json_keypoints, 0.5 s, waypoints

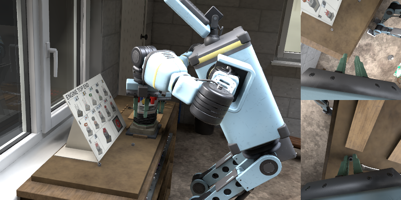R 382 -341 36, 0 1 -100, 86 52 0, 13. L 348 391 273, 2 -4 -100, -97 -26 -1, 24. Base. Camera 128 1473 665, 16 -94 -29, -98 -19 7
{"right": {"points": [382.2, -341.8, 156.1, 367.7, -349.5, 36.1, 395.9, -332.6, 36.1]}, "left": {"points": [346.1, 396.4, 392.5, 327.2, 385.7, 272.4, 369.4, 397.0, 272.7]}, "base": [0.0, 0.0, 0.000]}

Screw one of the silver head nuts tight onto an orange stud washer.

{"right": {"points": [382.7, -339.9, 165.0, 373.9, -344.9, 45.1, 390.8, -334.3, 45.0]}, "left": {"points": [346.4, 396.2, 392.5, 327.5, 385.5, 272.4, 369.7, 396.8, 272.7]}, "base": [0.1, 0.0, 0.000]}
